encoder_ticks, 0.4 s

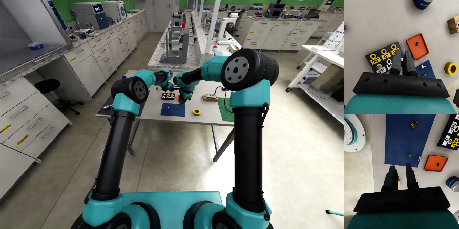R joints -17 43 91 -13 43 99, 683 -83 957, 10 22 -97, 95 26 15, 22. L joints -15 62 57 9 33 147, 860 -5 933, 42 -50 -76, -64 -76 14, 9. Camera 49 -1 1500, 68 -1 -74, -2 -100 0
1855,2539,3089,1903,2536,3175,22,1873,2759,2700,2152,2423,3723,9

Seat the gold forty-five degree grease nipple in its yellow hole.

1856,2525,3130,1789,2612,2980,22,1862,2798,2680,2065,2379,3713,0
